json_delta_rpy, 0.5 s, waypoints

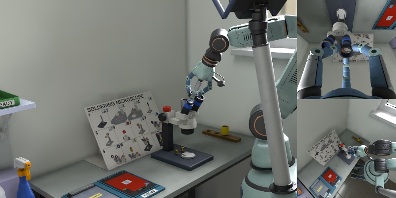R 249 -37 322, 46 -19 -87, 74 63 25, 31, tips 0 -24 146, 21 11 145, -19 11 146. Base. Camera -146 1405 673, 37 -90 -24, -93 -37 -4

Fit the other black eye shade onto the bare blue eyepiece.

{"arm": {"position": {"x": 11.7, "y": -3.1, "z": -23.1}, "rotation": {"roll": -1.1, "pitch": -0.3, "yaw": -0.5}, "grip": 0.12, "thumb": {"thumb_x": 0.0, "thumb_y": 9.7, "thumb_z": -3.6}, "index": {"index_x": -11.8, "index_y": -7.0, "index_z": -5.6}, "middle": {"middle_x": 12.8, "middle_y": -7.0, "middle_z": -5.7}}, "base": {"forward": -0.1, "left": 0.1, "turn_left": 0.0}}
